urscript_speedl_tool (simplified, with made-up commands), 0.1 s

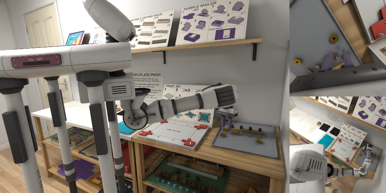R 470 469 1037, 0 100 0, -60 0 80, 30. Base. Camera 1326, -2 23 97, 100 7 0

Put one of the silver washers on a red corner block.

speedl(in_tool([-0.006, -0.004, 0.094, 0.00, 0.00, 0.00]), a=5)
rq_move(186)
set_base([0.000, 0.000, 0.00])
